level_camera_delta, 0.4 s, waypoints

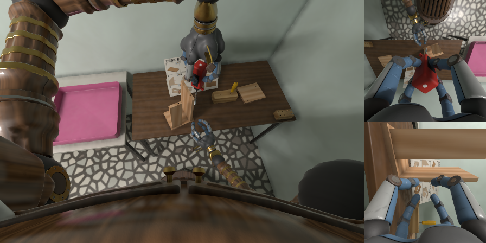R 101 961 431, -44 1 90, 63 -71 31, 50, tips 0 -35 179, 34 0 179, 0 35 179, -34 0 179. L 64 444 401, 2 100 -1, -61 1 -79, 35, tips 0 27 177, 27 0 177, 0 -27 177, -28 0 178. Base. Camera 1079, 0 91 43, 100 0 0

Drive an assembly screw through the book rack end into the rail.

R502500500500500500501t500500500i500500500m500501500r500500500 L502500500500500500485t501469480i455499467m500545467r547499464 B500500500
